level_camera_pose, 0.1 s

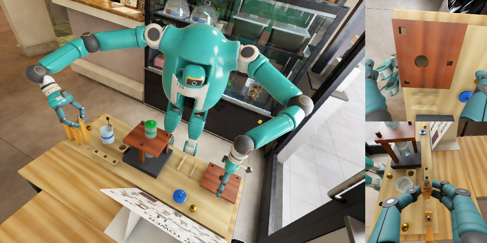R -364 556 540, 64 71 -31, -44 -1 -90, 14, tips 0 -15 145, 12 16 146, -12 16 146. L 298 680 406, 0 100 0, -43 0 -90, 126, tips 0 100 127, 12 -100 131, -12 -98 131. Base. Camera 751, 10 67 74, 99 -15 0
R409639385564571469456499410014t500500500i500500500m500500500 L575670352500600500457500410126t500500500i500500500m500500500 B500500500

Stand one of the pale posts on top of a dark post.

R413627385564570469456499410000t500526485i500480492m500477490 Lm500498498
